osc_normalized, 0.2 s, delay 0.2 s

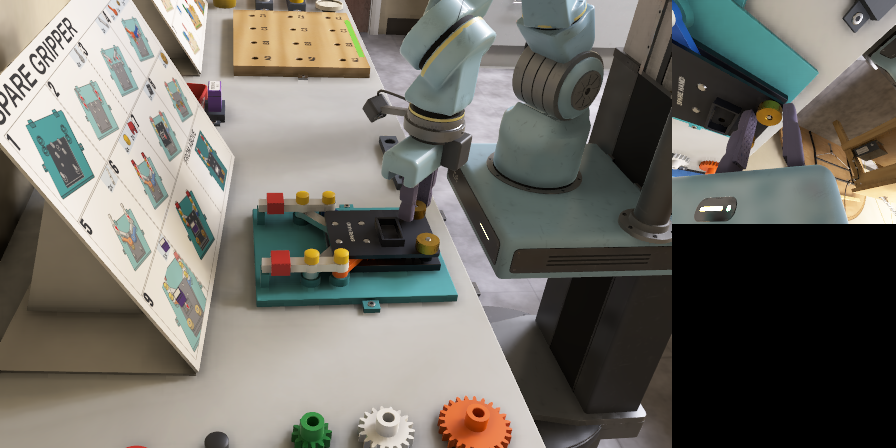R 361 328 901, 0 0 -100, -66 -75 0, 32. Camera 583 1030 1337, -14 -82 -55, -99 12 7

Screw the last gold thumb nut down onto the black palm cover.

[0.027, -0.004, 0.002, 0.007, 0.000, 0.440, 0.12]
